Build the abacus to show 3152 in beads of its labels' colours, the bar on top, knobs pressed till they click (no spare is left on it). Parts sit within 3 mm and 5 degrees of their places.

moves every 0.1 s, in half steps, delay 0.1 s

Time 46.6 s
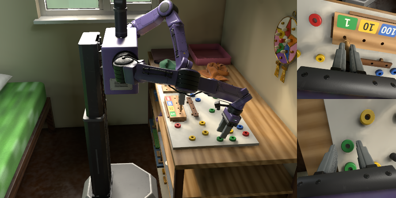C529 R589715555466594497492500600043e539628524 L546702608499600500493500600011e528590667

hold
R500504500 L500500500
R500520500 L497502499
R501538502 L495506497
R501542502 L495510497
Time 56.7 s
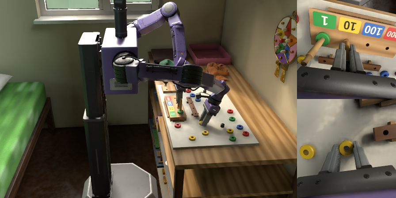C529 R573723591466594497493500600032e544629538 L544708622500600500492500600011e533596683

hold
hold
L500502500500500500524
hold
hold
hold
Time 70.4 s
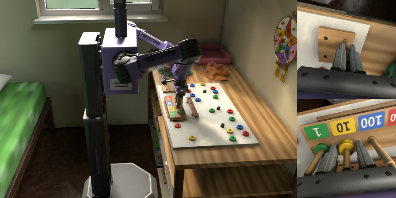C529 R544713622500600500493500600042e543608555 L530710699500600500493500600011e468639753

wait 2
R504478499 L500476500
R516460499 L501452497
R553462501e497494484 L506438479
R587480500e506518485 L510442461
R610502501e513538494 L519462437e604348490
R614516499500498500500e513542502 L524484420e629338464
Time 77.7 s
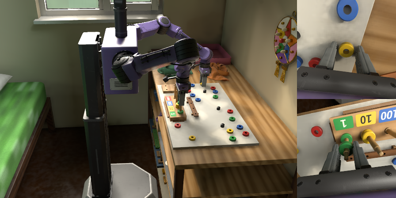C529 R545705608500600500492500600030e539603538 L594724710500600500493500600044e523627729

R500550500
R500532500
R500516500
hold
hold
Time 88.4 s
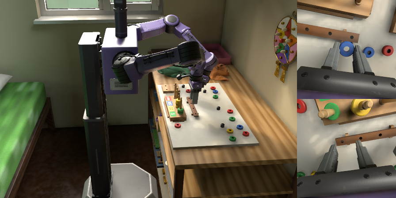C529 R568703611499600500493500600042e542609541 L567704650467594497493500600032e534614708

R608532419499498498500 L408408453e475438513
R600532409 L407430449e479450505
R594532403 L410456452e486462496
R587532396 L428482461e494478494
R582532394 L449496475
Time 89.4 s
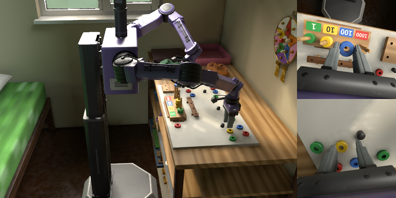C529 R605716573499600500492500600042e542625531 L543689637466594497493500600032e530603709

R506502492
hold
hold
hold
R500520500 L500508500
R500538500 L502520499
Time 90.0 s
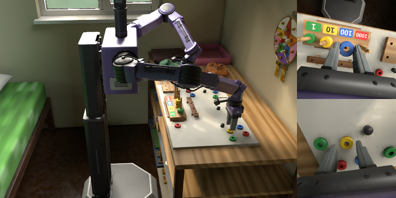C529 R606716572500600500492500600042e542626531 L543689637466594497492500600032e530603709

R498546501 L502540499
R501534502 L502558499e516532492
R500520500 L500578500e520544491
R500508500 L498592501e523552486
L498592501e521554487
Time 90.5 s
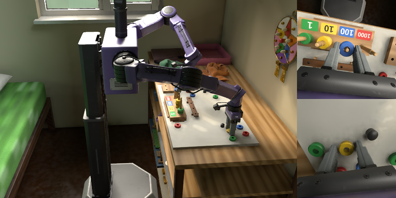C529 R606724572500600500492500600042e543630533 L543700637465594498493500600032e534610707

L500582500
L500558500
L500538500
L500518500
L500508500
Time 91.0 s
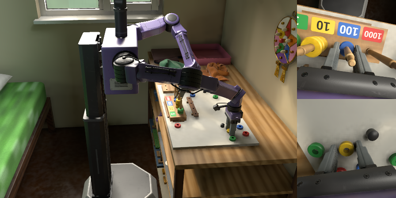C529 R606724572500600500492500600042e543630533 L543714637466594497493500600032e536617704

hold
R500500500500500500460 L500500500500500500510
R500500500500500500460
R500500500500500500468
hold
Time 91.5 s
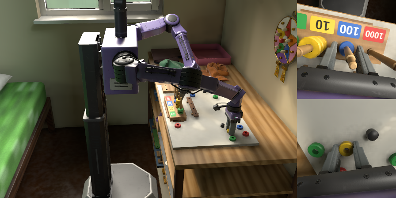C529 R606724572500600500492500600031e543630533 L543715637466594497493500600042e536617704

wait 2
R493474504 L503482503
R484446514 L511466509
R460424532e488446477 L541466526e491488518
R434422554e484442478 L567480547e492506526
R414430571e484440484 L582500574
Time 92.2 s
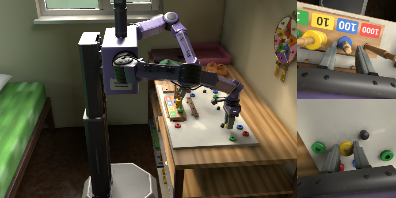C529 R600713576501600500492500600031e541622529 L548710641466594497493500600042e535615707

R404438579e485440492 L578510594500500500503
R401444580e488444502 L565514611
R399444581e491448511 L549516621
R399446581e491448518 L536516625502500499500
R399446583e494450525 L528516626
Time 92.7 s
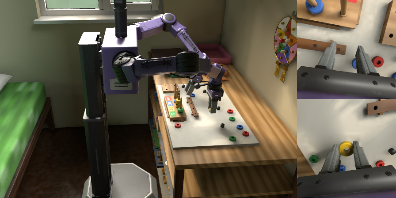C529 R580700593501600500492500600031e538609530 L562713664466594497492500600045e530619718

R399450583 L522514615
R398454585 L520510601
R396462584 L514508573
R396470584e500462557 L510504547
R402480578e501472559 L504502524
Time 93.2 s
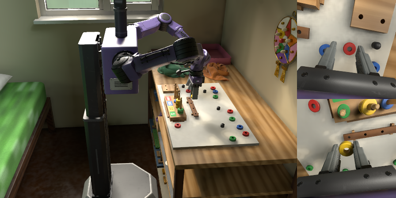C529 R557691611501600500492501600031e537598539 L566715684466594497492500600045e525621726

R414490569e502480556
R435496552
R457498536
R479500518
hold
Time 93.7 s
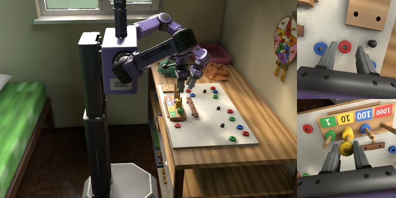C529 R544689622500600500492500600031e537595549 L566715686466594498493500600045e525621726

R498500501
hold
hold
R500508500 L500520500
R500518500 L501540497
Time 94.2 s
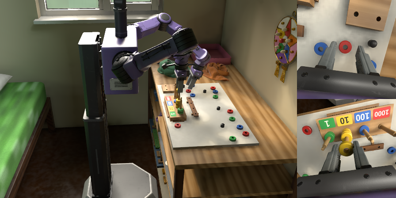C529 R544690622500600500492500600031e537595549 L566716685466594498493500600045e525621726

R500534500 L501546497
R502544499 L501536497
R500552500e517528511 L501520502
R500550500
R498542501
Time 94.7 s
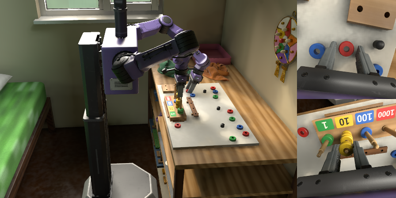C529 R544699623500600500492500600031e540599552 L567723685466594498493500600045e527625725

R500528500
R500514500
hold
hold
R499500498500500500511 L499500498500500500460
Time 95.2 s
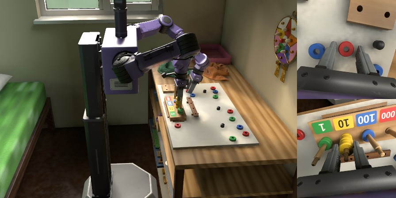C529 R544703623500600500492500600031e541601553 L567723685466594498493500600045e527625725

L499500498500500500460e499506503
L500500500500500500460
R500500500 L500500500500500500490
L500500500500500500490
L500500500500500500490
hold
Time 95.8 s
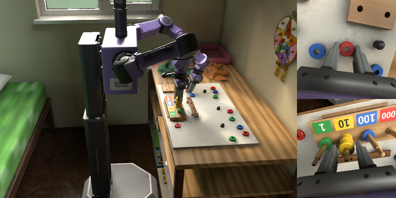C529 R544703622500600500492500600042e541601553 L567723685466594498493500600033e526625725

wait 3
R497478499 L494474494
R490458495 L485446482
R463456483e483468476 L472416461e480450511
R433474470e482472472 L455402443e480446511
R413506449e485480469 L446396429
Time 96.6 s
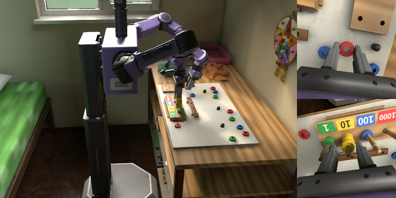C529 R539697620500600500492500600042e538596549 L563711680467594498492500600033e524618727

R417532431e487488468 L443396424
R451552411e493506449 L439402419499500503500
R489560400e495524430 L438410416
R525562394 L435430414
R545560396 L438454416
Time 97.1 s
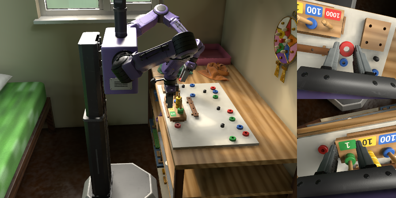C529 R530707602500600500492500600042e536598537 L549691663467594498493500600033e521606725

R550552405 L446478429
R546544419e483532432 L460496450
R535532442 L478504472
R523522463 L490504489
R513510481
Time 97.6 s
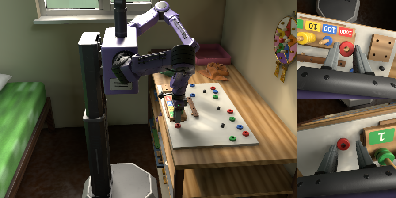C529 R539716585500600500492500600042e533604523 L542689652466594498492500600033e523602720

hold
R501500497
hold
hold
R500520500 L502508499
R501538502 L501520497
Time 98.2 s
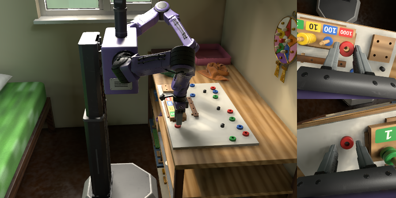C529 R539717584500600500492500600042e533605523 L541689652466594497492500600033e523602720

R499544503 L501540497e514524497
R498536501 L502558499e518534496
R500520500 L500580500e523542492
L500592500e526550489
L500592500
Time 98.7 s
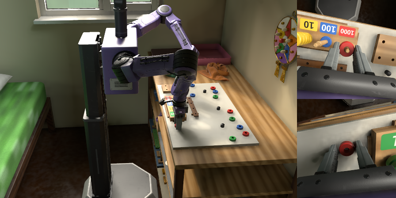C529 R540724585500600500492500600042e536609526 L542702652465594498493500600033e527609718

L500580500
L500558500
L498538501
L500520500
hold
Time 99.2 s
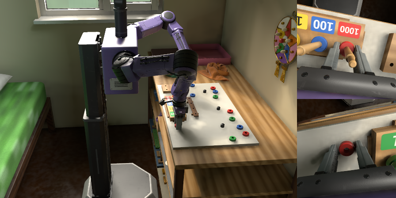C529 R540724585500600500492500600042e536609526 L542715652466594497493500600033e531616716

hold
R500500500500500500460 L500500500500500500510
R500500500500500500460
R500500500500500500460
hold
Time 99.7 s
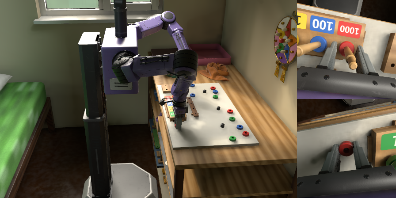C529 R540724585500600500492500600032e536609526 L542715652466594497492500600043e531616716

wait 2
R496476506 L503480503500502500500
R491450516e486472496 L511464509499504498500e489484512
R477430544e491458518 L541460526500512494500e487486517
R459428573e503456547 L569474546501522489500e489498517
R448436596e516456579 L596490565500530487500e492508515
R443444606e517462594 L607504573499534485500e496516512
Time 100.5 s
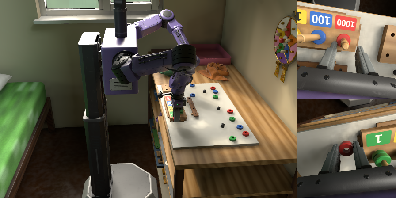C529 R535712593500600500492500600032e535601532 L549709657470595500501500600043e528615719

R447450611e514468599 L612510576499538484500e498522511
R454452613e511474600 L611512572498540482500e499526511
R472450617e508480597 L610512570495540480500
R492448621e505488589 L608514569495540480500
R518448621e504498579 L609516571494540481500
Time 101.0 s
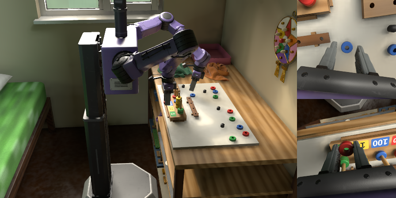C529 R525701617500600499492501600032e538595554 L573711673482598505529501596043e528620721

R537450616e503506571 L610516570494540483500
R554452610e503512564 L612516570492540484500
R561456606e503518564 L611516566492538484500
R561464598e502520561 L599516561491534486500
R554476583e501522559 L586514553494526487500
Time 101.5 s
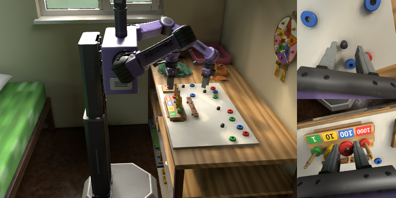C529 R535691642499600499492501600032e538597569 L597714688495600503556501583043e530629720

R540492560e500520544 L562510538495518491500
R523504537 L542504524498512494500
R510508516 L522502509499506496500
R504504505
L502500499
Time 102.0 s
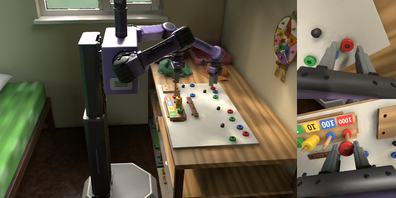C529 R541689652500600500492500600032e538601576 L608716695499600500565500576043e532633716

hold
hold
R499508498 L502520499
R499520498 L503538501
R499538498 L502546499
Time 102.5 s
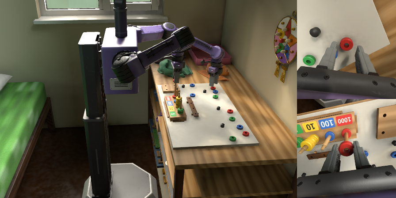C529 R541690652500600500492500600032e538601576 L609718695500600500565500576043e533635715

R502552499 L502536499
R500570500e511538515 L500522500
R500582500e512548517
R500580500e512550517
R500570500
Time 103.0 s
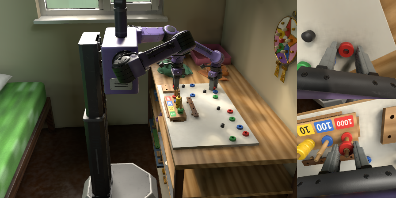C529 R542704652500600500492500600032e541609579 L609724695500600500565500576043e533637714

R498550501
R499532498
R500516500
hold
hold
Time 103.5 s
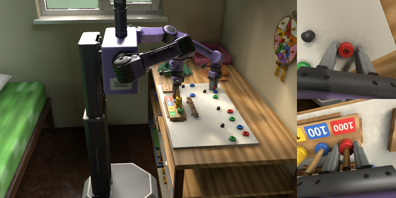C529 R542713652500600500492500600032e541613581 L609724695500600500565500576043e533637714

R500500500500500500510 L500500500500500500460
L500500500500500500460
L500500500500500500469
hold
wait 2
R504476499
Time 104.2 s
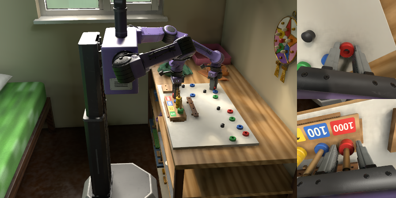C529 R542713652500600500492500600042e541613581 L609724695500600500565500576031e533637714

R513454495 L499496498
R549450488e504482469 L494474496
R586464479e513508464 L483448489
R616486469e519528462 L457428474
R628502461500500500490e518536466 L430424454
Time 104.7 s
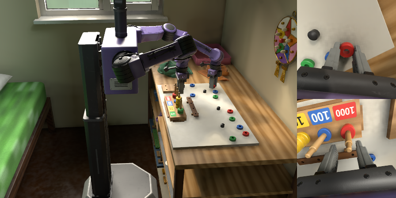C529 R554705650500600500492500600042e543612575 L606717693501600500565500576031e531632718

R623514446e517536463 L406428441
R613518430e516534452 L395436434
R598518410 L391442434
R584518393 L390444432e465458533
R569518379 L391444429e469462525
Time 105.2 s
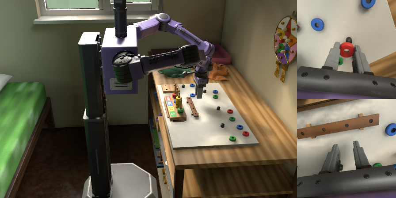C529 R578708634500600500492500600032e546618564 L585703680501600500565499576031e522619729

R559520374 L390446430e471462520
R554518372 L390450430e477462512
R552518373 L388454430e481462506
R552518373 L387462429e489468499
R551518375 L387470429
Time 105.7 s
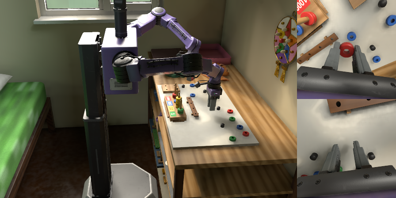C529 R590713606500600500492500600032e545620545 L561692665501600500565500576031e517611732

R547518385 L395480432
R541516397e489520449 L406488441
R531510424 L428494457
R521506451 L452498472
R511502475 L476500485
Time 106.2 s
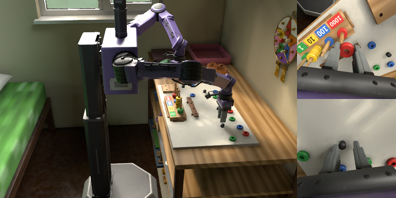C529 R599715586500600500492500600032e543624535 L543689653500600500565500576031e518606728

hold
L497500499
hold
R500500500
L500502500
L500508500
L499520498
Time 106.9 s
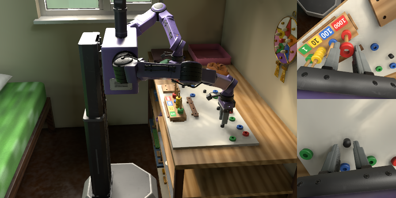C529 R599716584500600500492500600032e543624534 L541690652500600500565500576031e518606728

L499540498e515524495
L499558498e521534493
L500574500e524540490
L500580500e524540490
L500570500e520538491
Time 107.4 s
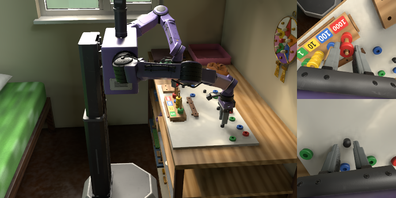C529 R599716584500600500492500600032e543624534 L541700652499600500565500576031e523612726

L500552500499500498511
L500530500
hold
hold
hold
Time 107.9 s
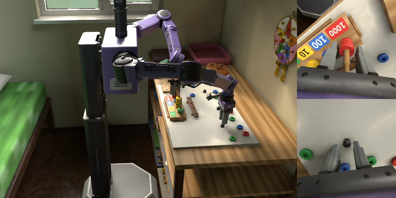C529 R599716584500600500492500600032e543624534 L541709652500600500565500576042e525616725

hold
L500474500500504500500
L503446497500508500500
L513412489500520500500e484462503
L526396478500530500496e489458493
L541394465501540502500e501462478
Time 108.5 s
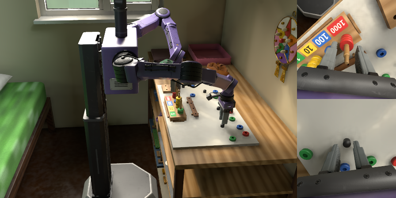C529 R599716584500600500492500600032e543624534 L543699651500600500570500571041e522610726

L552408455501542502500e515468463
L564444445501544502500e533490449
L569484441500544500500
L562534445500544500500
L552572455500542500500
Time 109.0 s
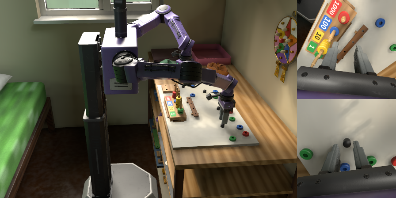C529 R599716584500600500492500600032e543624534 L555686641499600500589500545038e529608715

L541600465499542498500e541574459
L533610472499542498500
L526606478499538498500
L521594482499532498500
L515572489499522498500e511550483
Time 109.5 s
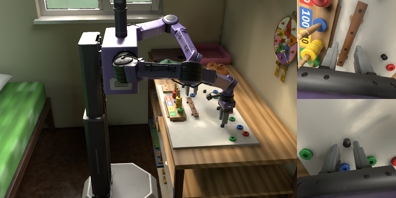C529 R599716584500600500492500600032e543624534 L563706633499600501599501516038e537623706

L510550492499514498500
L505526496
hold
hold
hold
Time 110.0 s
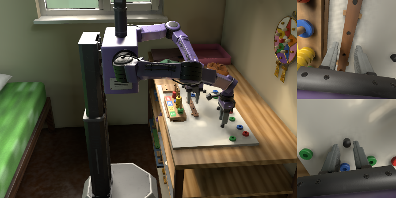C529 R599716584500600500492500600032e543623534 L565714632500600500600500507038e538628704

L498520501
L498538501
L498546501
L502536499
L502520499
